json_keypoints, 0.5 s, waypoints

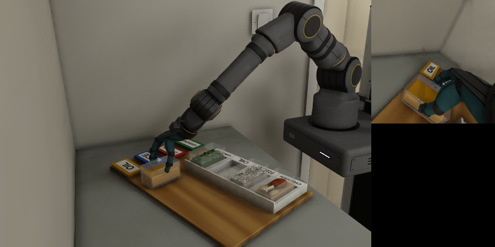R 623 6 60, 31 13 -94, 39 -92 0, 50, tips 13 9 105, 17 71 106, 4 72 105. Base. Camera 781 806 467, -27 -90 -34, -95 30 -5
{"arm": {"points": [585.4, -10.1, 172.5, 609.5, 38.1, 59.7, 636.6, -26.6, 59.6], "thumb": [13.0, 9.0, 104.6], "index": [17.2, 71.5, 105.6], "middle": [3.7, 72.0, 104.9]}, "base": [0.0, 0.0, 0.000]}

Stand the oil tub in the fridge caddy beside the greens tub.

{"arm": {"points": [569.5, -7.1, 235.2, 596.3, 35.4, 122.7, 618.0, -16.3, 122.3], "thumb": [13.5, 21.6, 103.1], "index": [17.6, 62.8, 104.9], "middle": [3.6, 66.9, 104.5]}}
